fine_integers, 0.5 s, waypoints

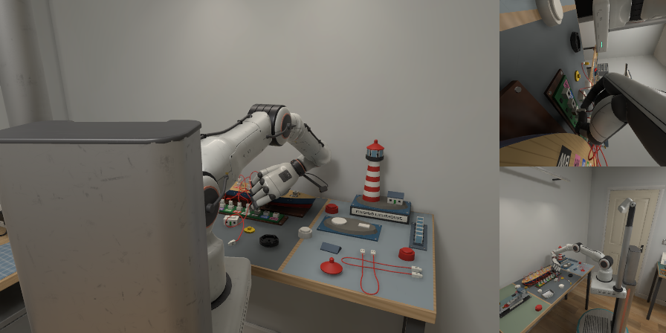R 656 -70 34, 23 69 -69, -91 41 11, 0, tips 24 55 154, 26 79 156, 9 64 90, -14 61 80, -31 59 73. Base. Camera -491 -192 534, 95 11 -29, 11 -99 -2
65590,-6969,3432,-12710,20771,6739,0,2415,5509,15354,2606,7874,15594,942,6392,9044,-1435,6066,8030,-3114,5882,7292,0,0,0

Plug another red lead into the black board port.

65481,-7100,2695,-12712,20771,6749,0,2828,7838,14057,3102,5583,14189,942,6417,8968,-1494,6089,7965,-3054,5952,7189,23,54,-1
